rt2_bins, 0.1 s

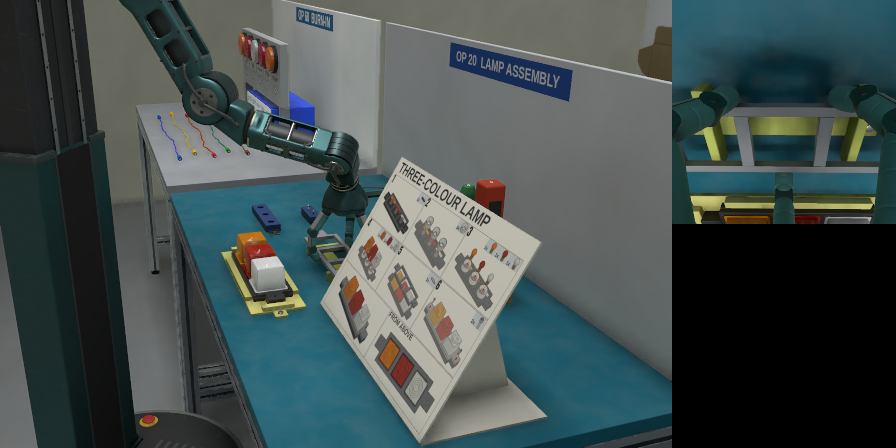R 471 132 30, 0 0 -100, 9 -100 0, 90, tips 0 -50 152, 43 25 152, -53 31 152. Base. Camera 839 -1210 608, -26 90 -35, 96 28 1

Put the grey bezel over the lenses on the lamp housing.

0 128 128 134 128 128 128 132 128 123 130 134 132 133 123 131 132 128 128 128
